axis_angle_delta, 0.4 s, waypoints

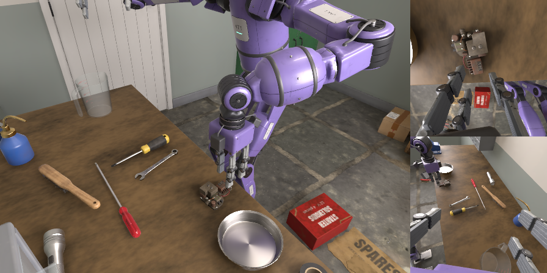R 563 -83 401, 35 69 -63, 88 -48 -4, 128. L 461 435 59, 1 0 -100, 18 -98 0, 44. Camera 844 865 612, -46 -65 -60, -82 57 0

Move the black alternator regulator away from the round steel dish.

right position: 0.0 0.0 0.0
left position: 0.5 0.3 -3.2
